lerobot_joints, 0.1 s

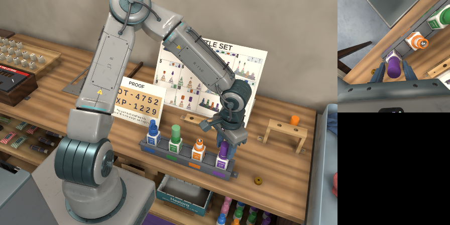R joints -11 47 -68 123 58 53 124, 370 -274 111, 1 0 -100, 60 80 0, 45. Torso joints 527. Base. Camera -251 -364 832, 66 31 -68, 42 -91 0
{"j1.pos": -10.8, "j2.pos": 46.7, "j3.pos": -68.2, "j4.pos": 122.7, "j5.pos": 57.8, "j6.pos": 53.4, "j7.pos": 124.3, "grip.pos": 41, "t1.pos": 526.8, "forward.pos": 0.0, "left.pos": 0.0, "turn_left.pos": 0.0}

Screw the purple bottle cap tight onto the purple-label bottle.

{"j1.pos": -7.9, "j2.pos": 42.3, "j3.pos": -63.2, "j4.pos": 122.5, "j5.pos": 52.9, "j6.pos": 49.4, "j7.pos": 97.4, "grip.pos": 41, "t1.pos": 526.6, "forward.pos": 0.0, "left.pos": 0.0, "turn_left.pos": 0.0}
